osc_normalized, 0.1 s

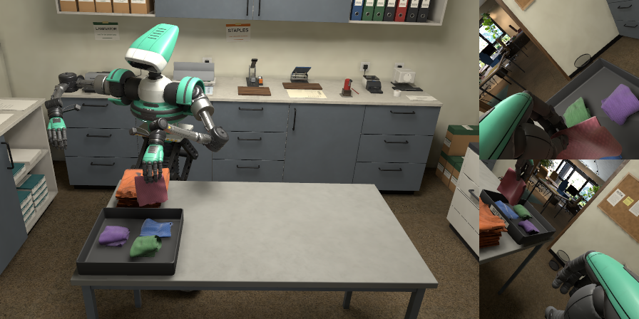R 473 -248 216, 23 21 -95, 71 63 31, 26, tips 15 27 124, 21 67 125, 4 68 125, -13 68 122, -27 70 110. L 611 275 220, 14 3 -99, -95 -27 -14, 0, tips 16 -44 122, 21 -58 126, 4 -57 125, -13 -52 122, -27 -54 109. Base. Camera 1856 1042 1012, -86 -27 -44, -32 95 3

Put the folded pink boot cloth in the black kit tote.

[0.000, 0.000, 0.000, 0.000, 0.000, 0.000, 0.46, 0.000, 0.000, 0.000, 0.000, 0.000, 0.000, 0.000, 0.000, 0.000, 0.000, 0.000, 0.000, 0.000, 0.000, 0.000, 0.000, 0.000, 0.000, 0.000, 0.000, 0.000, 1.00, 0.000, 0.000, 0.000, 0.000, 0.000, 0.000, 0.000, 0.000, 0.000, 0.000, 0.000, 0.000, 0.000, 0.000, 0.000, -0.002, 0.004, 0.001]
